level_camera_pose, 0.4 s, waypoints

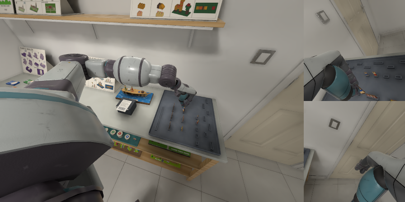R 556 144 94, 0 100 0, 74 0 68, 119, tips 21 -14 152, 30 130 154, 6 130 155. L 211 461 449, 9 100 0, -94 8 -33, 0, tips 21 -46 153, 25 -65 155, 9 -55 80. Base. Head 48 44. Camera 640, 0 69 72, 100 0 0
R639536273500600500574500568119t500500500i500500500m500500500 L553615362509600500406508467000t500500500i500500500m500500500 B500500500 E500500

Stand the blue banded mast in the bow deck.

L523611386507600504427508432000t500492498i501507498m500500501
